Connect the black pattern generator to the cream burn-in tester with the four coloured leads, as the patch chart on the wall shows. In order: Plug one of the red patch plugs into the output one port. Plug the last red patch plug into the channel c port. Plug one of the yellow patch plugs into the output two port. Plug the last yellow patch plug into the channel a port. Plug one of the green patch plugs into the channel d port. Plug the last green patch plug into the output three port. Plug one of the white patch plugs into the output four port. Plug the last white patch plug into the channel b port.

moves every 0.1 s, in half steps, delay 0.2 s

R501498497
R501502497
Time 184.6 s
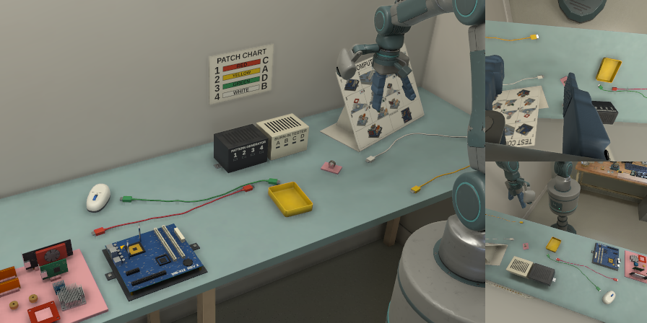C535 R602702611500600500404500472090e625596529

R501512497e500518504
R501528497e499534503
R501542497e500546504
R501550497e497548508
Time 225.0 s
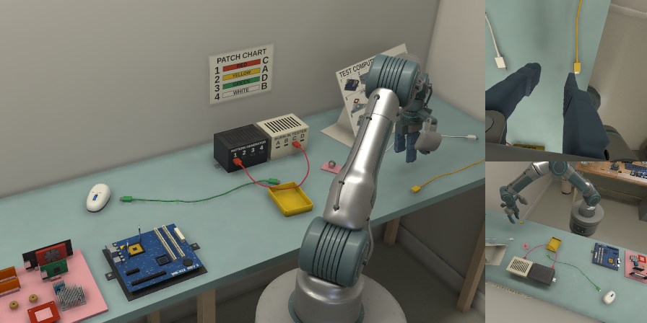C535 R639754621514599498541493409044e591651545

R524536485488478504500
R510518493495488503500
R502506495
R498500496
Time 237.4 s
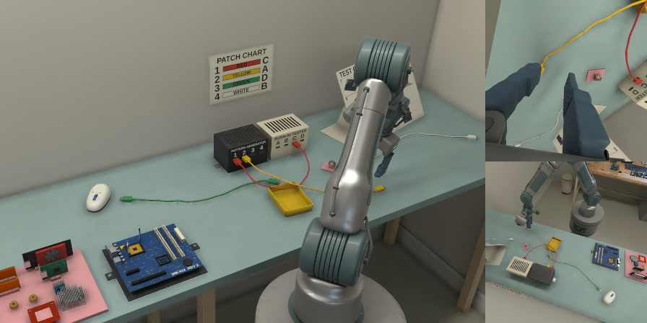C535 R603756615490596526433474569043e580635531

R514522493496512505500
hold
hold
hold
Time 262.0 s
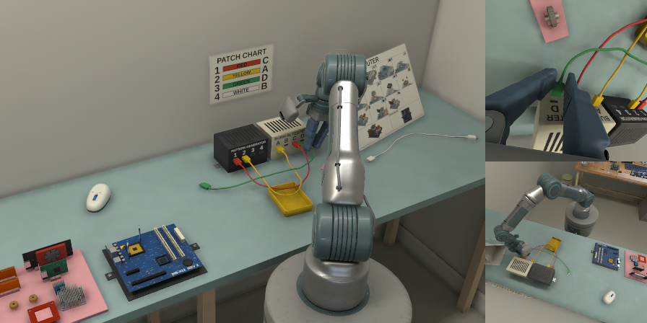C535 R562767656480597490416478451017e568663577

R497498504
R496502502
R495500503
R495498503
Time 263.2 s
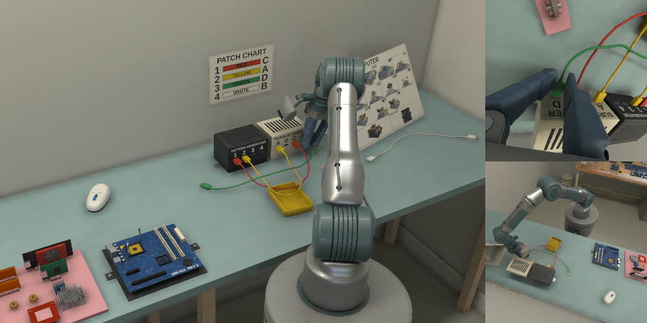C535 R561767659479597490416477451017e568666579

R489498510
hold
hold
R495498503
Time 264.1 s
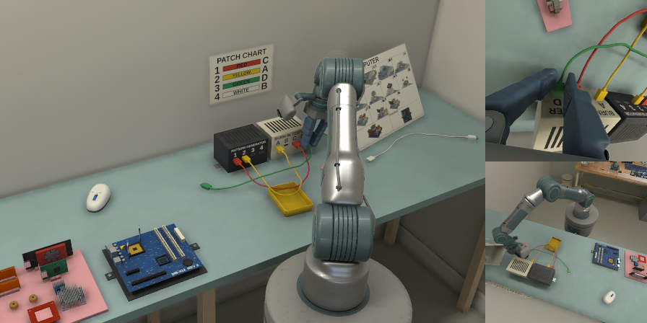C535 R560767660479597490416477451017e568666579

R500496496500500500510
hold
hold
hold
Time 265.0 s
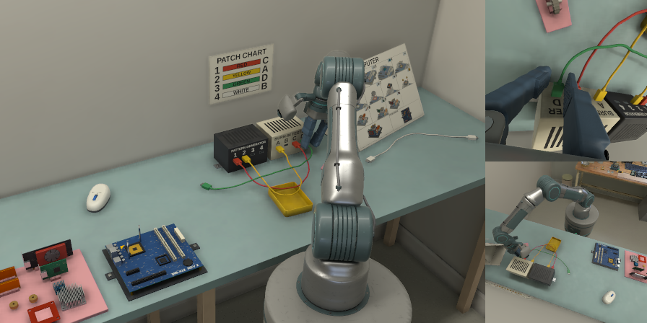C535 R560767659479597491416477451027e568665578

R489440488515498494500
R474428484529494491507
R453414475544490489500
R438406467552488487504
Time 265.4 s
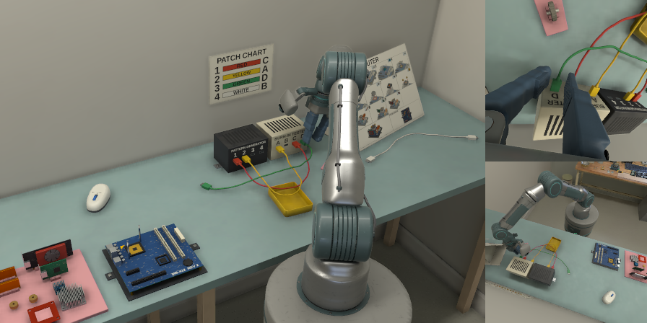C535 R560757657481598497416482449034e566653570

R418414455553488488500
R403434447545488492503
R393462441533488499500
R388478436523488501500
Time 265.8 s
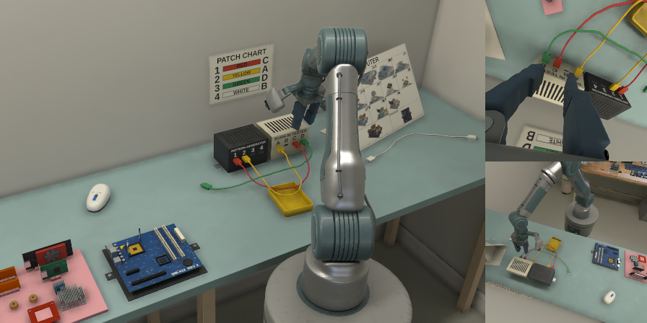C535 R546740650488594530420509440041e557631545

R385490431512488505500
R383496428501486506500
R385502427489484506500
R388510428479482504503
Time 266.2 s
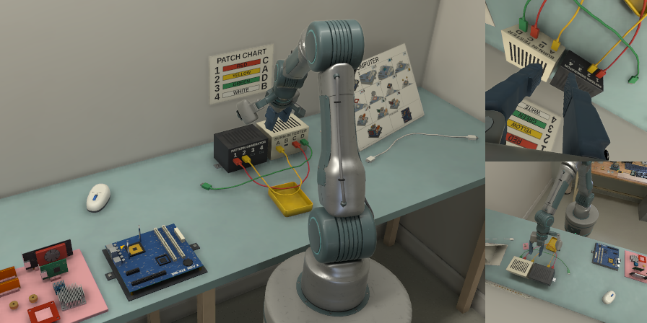C535 R525736638485589543425518437041e552626534

R391528428470480502500
R396548430463480499500
R410574436456480494500
R428592443453482488500
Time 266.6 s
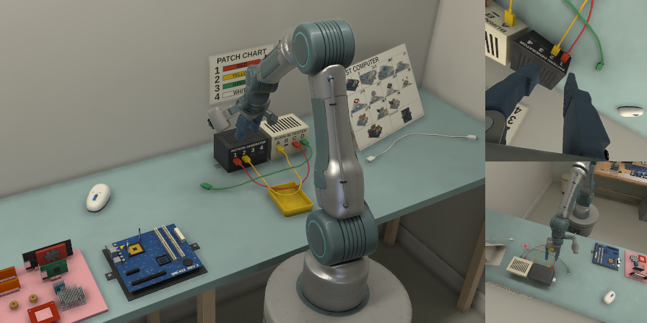C535 R500740622478594527434506425044e543627534

R447598455457484486500
R464590465464488487500
R479566477475492491500
R490540485486496494500
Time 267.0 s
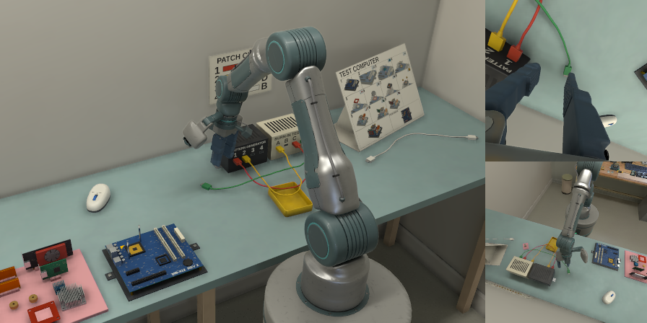C535 R485759611486599496443488419044e530640549

R496516493495498498500
hold
hold
hold
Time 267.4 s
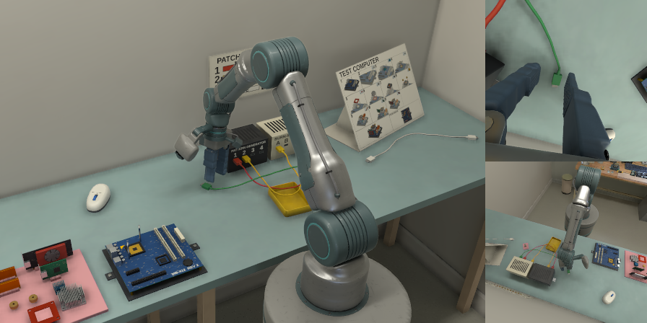C535 R483767609490599486445483418044e526645553

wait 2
R504498500
hold
R504498500
hold
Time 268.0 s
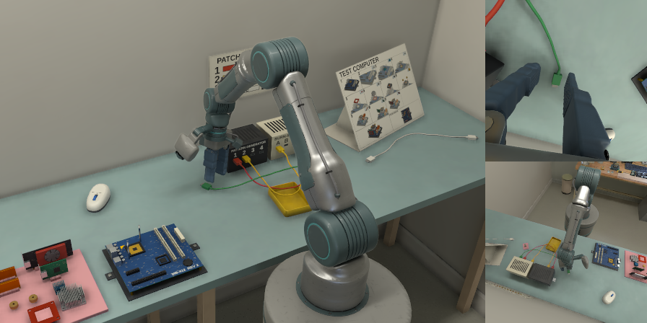C535 R483767609490599486445483418044e526645553

hold
R500508496498500501493
R499520494498500501484
R497532495
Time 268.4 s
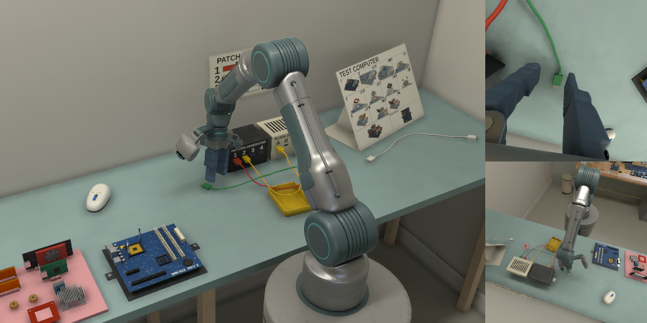C535 R483767609490598486445483418044e527645553

R497536495500498500483
R498532496
R501524497
R502514499
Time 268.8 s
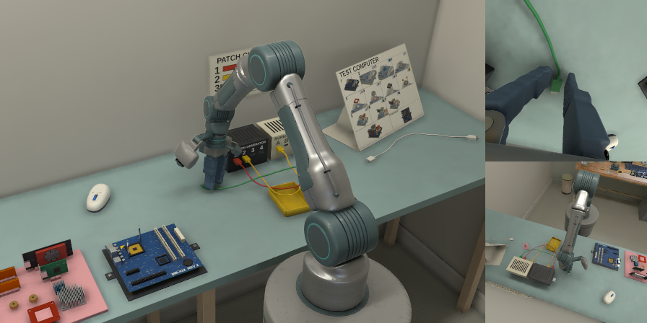C535 R482775608490598485446482418027e524649556

R504510498
R502504499
hold
hold
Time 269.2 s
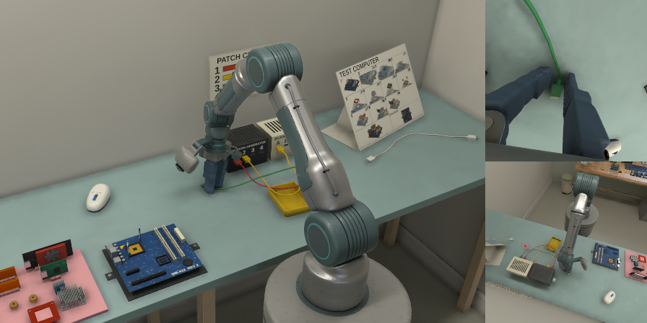C535 R482777608490598485446482418026e524650557

R501502497498500501474
hold
hold
hold
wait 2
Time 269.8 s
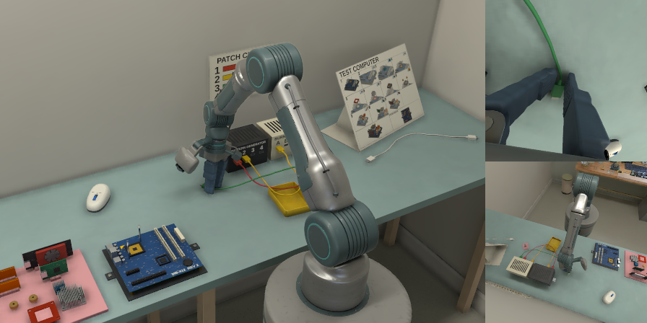C535 R483777608490598485446482418018e524650557

R501498497
R501490497
R501478497
R502462499
R502458499
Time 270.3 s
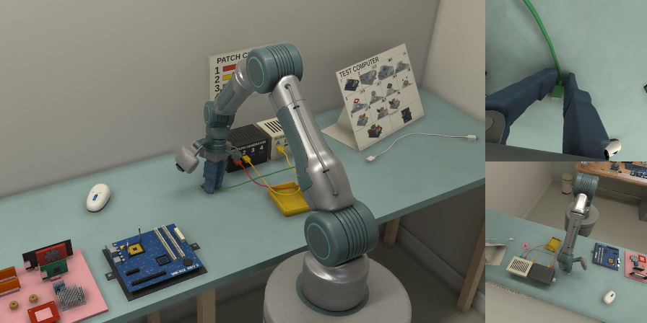C535 R482777608490598484446481418017e524650557

R502470499
hold
R502496499
hold
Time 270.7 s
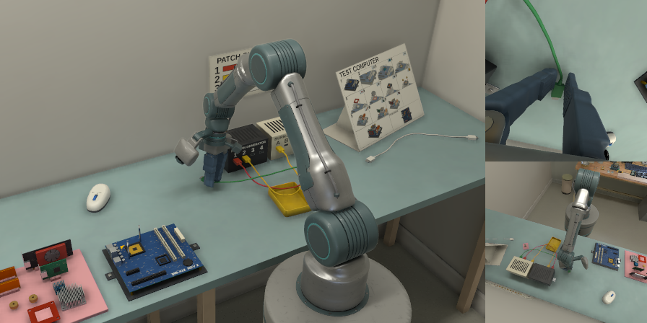C535 R482770608490598485446482418017e525647555

hold
hold
R504484500503504501500
R508464503505506502500
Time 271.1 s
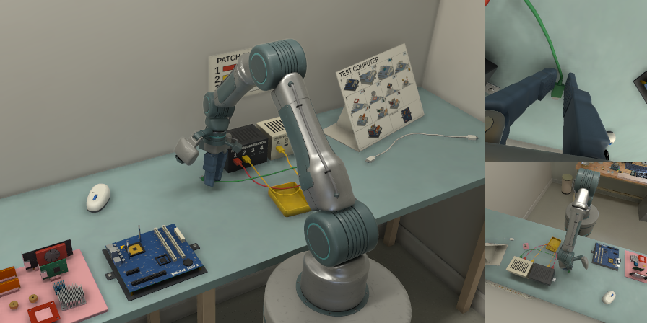C535 R483770608490598485446481418017e525646555

R517430507508512507500
R526404511512516510500
R543388518514520511500
R560392525514524509500
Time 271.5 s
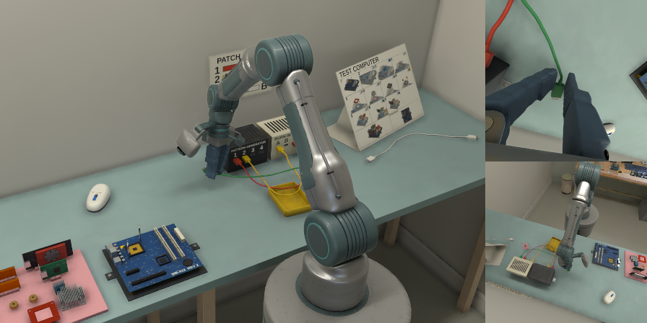C535 R485758610485598491440484422017e531638548

R583414534510526506500
R603444541506526503500
R615482544500524500500
R616518541494524497500
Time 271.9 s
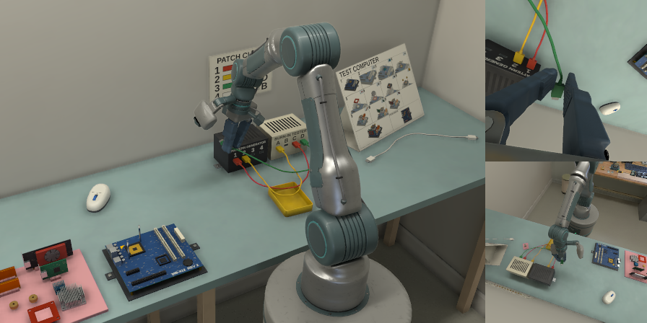C535 R501740617479598502428486432017e544629539

R596558533484522495500
R569586525478520496500
R535596524478514496500
R511584526485508497500
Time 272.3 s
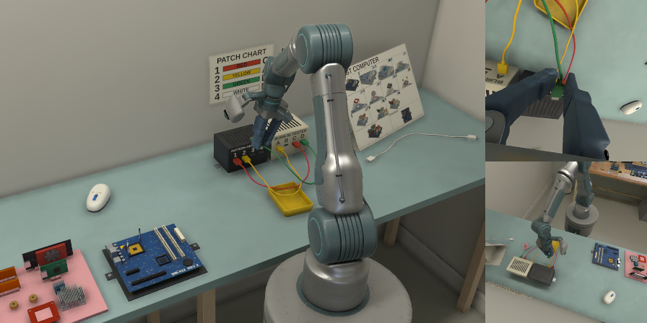C535 R520747624480598497419482445017e549632545

R493564526495504498500
R489544522
R489526514
R493514508
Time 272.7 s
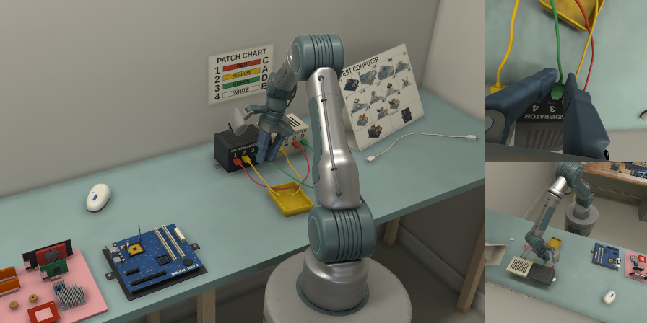C535 R521765630481598489415478451017e548646562

R497504504500500500500
hold
hold
hold
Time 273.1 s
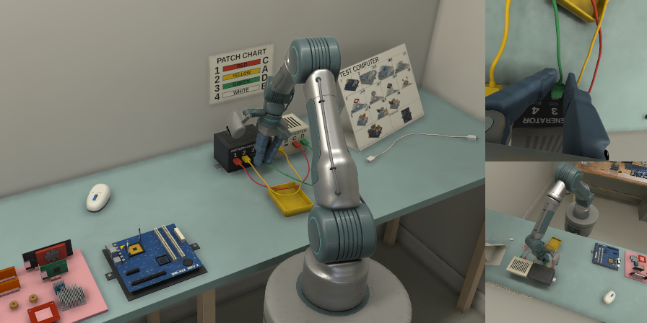C535 R521767631481598489415478452017e547647563

hold
R499498498
R498498496
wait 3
R496496505503502501500
R494496510
R494496510503502501500
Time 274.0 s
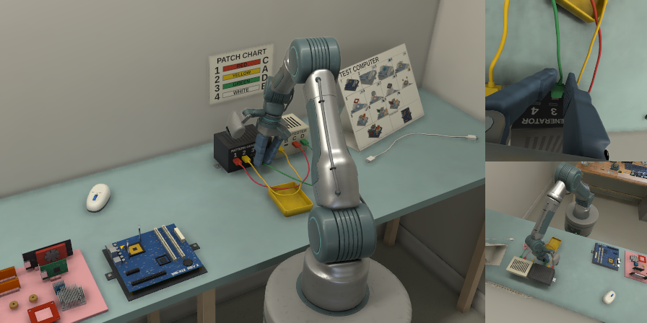C535 R520767631481598489415478452017e547647564

R495498507
R494498505
R496500505
R496500505
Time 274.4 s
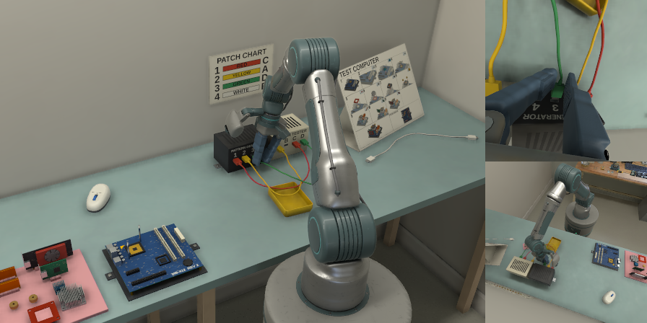C535 R519767633481598491415479452017e547648564

R497498504
R497498504
hold
hold
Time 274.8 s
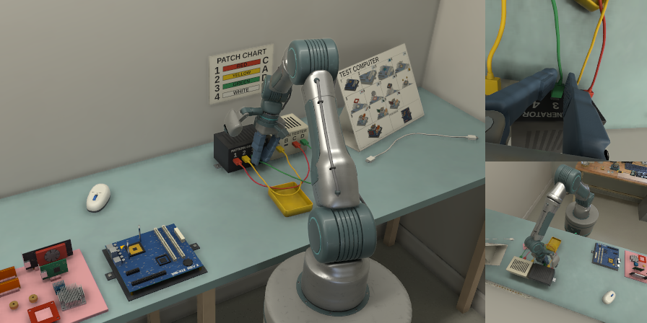C535 R519767634481598491415479452017e546649565

hold
R497498504
R497498506
R494498510
R492498511
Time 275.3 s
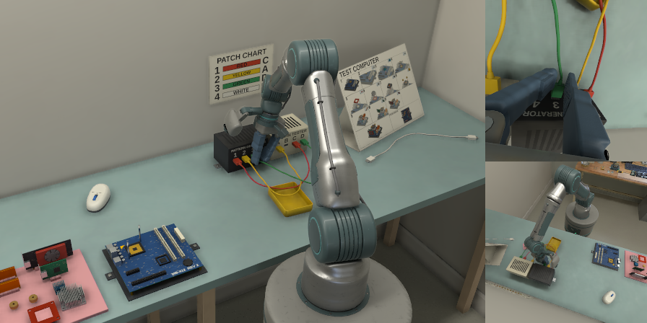C535 R518767635481598490415478452017e546649565

R491498514501498502500
R492498511
R492498511
hold
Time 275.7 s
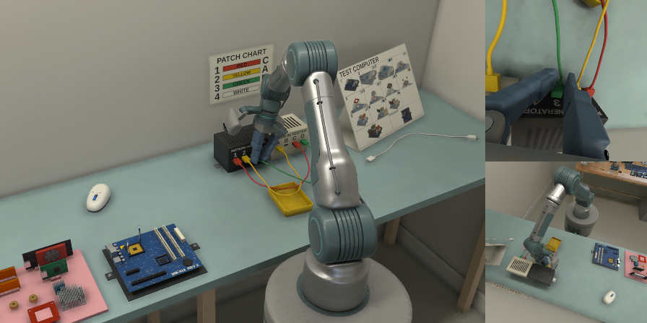C535 R518767636481598489415478452017e546650566

hold
R496498505
R500498500
R501498497
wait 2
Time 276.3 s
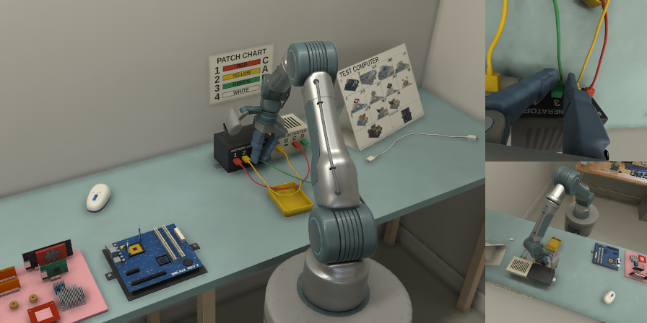C535 R518767636480598490415478452017e546650566

R500498496502500499510
hold
hold
hold
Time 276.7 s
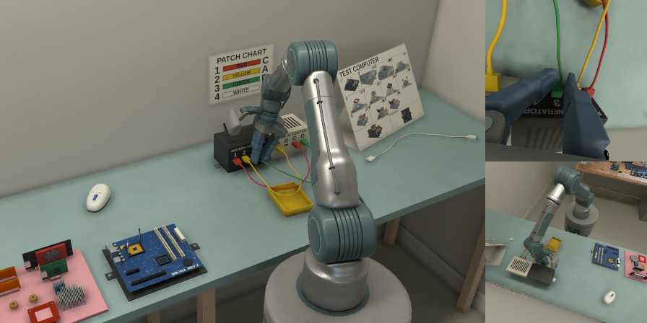C535 R518767636481598491415478451022e546649565

R502496499
R501492497
R502486495
R504472491
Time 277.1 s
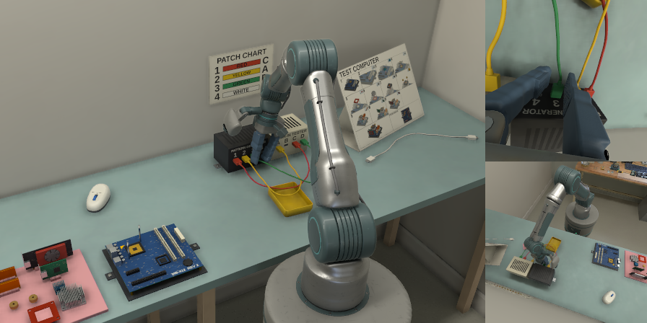C535 R518767635481598491415479451027e546649565

R507458492500500500503
R520450499509490500500
R537452506518478500508
R562450515528464497500
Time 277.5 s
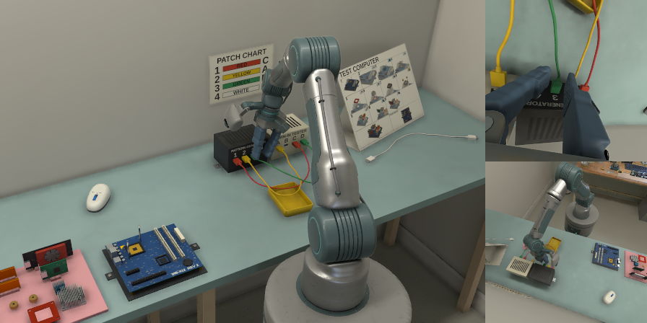C535 R520760635481598492416480449030e548645561

R582450523530456493503
R599456525529452487500
R608468525527452483500
R616478528524452481500
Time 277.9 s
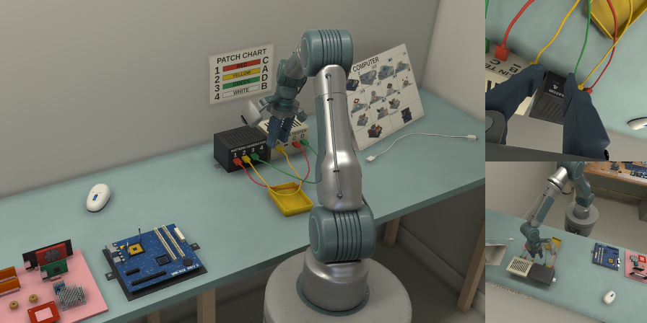C535 R533751638484599505432493427038e553639555

R620486528518450477504
R623490528512450476500
R623494528508450476500
R625498528503450476500
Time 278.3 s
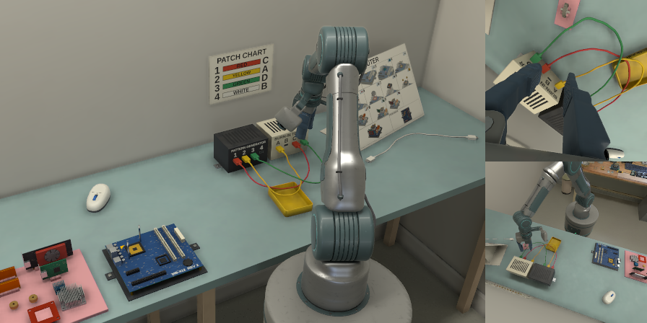C535 R557747644493598517462513408042e560636552

R624500526497450477500
R623504524491452478500
R621508525484450479500
R616518523479450482500
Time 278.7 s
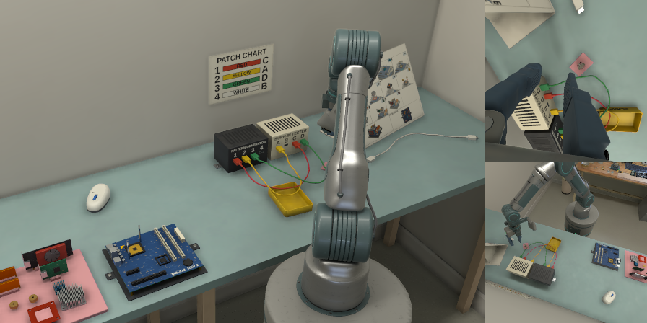C535 R586747651504599515504515401042e571641557

R609528520477450485500
R599542516474450489500
R586552514474450493500
R568560510476456497500
